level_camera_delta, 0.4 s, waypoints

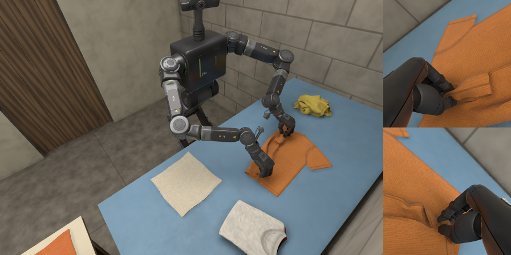R 273 888 585, 3 100 -3, 72 -4 -70, 0, tips 14 36 125, 23 49 125, 3 52 126, -13 48 122, -27 49 109. L 445 885 820, 6 100 -4, -81 7 58, 0, tips 15 -36 126, 22 -50 126, 3 -50 127, -13 -47 121, -28 -49 109. Base. Camera 1712, -6 69 72, 100 9 0

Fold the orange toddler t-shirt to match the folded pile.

R488480506498500498500t503521492i497489495m501494497r500500500l500500500 L500480501500502499500t502480493i498510496m501507496r500500500l500500500 B500500500
